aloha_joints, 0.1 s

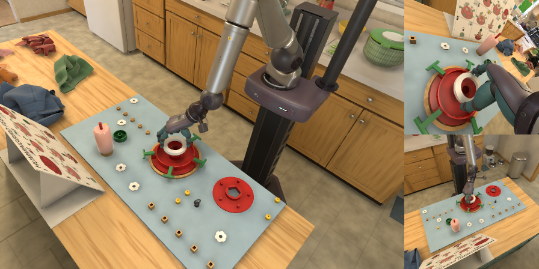R joints 20 40 8 121 -118 27 146, 480 -151 92, 0 0 -100, 67 -75 -1, 81, tips 15 1 125, 24 96 125, 6 97 125, -10 43 56, -22 42 51. Torso joints 798. Base. Camera 987 322 843, -58 -41 -71, -64 76 9
[0.353, 0.705, 0.141, 2.106, -2.057, 0.479, 2.556, 0.84, 0.015, 0.001, 0.125, 0.024, 0.096, 0.125, 0.006, 0.097, 0.125, -0.010, 0.043, 0.056, -0.022, 0.042, 0.051, 0.798, 0.000, 0.000, 0.000]

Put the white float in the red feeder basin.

[0.359, 0.723, 0.149, 2.104, -2.080, 0.489, 2.579, 0.69, 0.015, 0.015, 0.125, 0.023, 0.088, 0.126, 0.006, 0.090, 0.125, -0.010, 0.043, 0.056, -0.021, 0.041, 0.052, 0.798, 0.000, 0.000, 0.000]
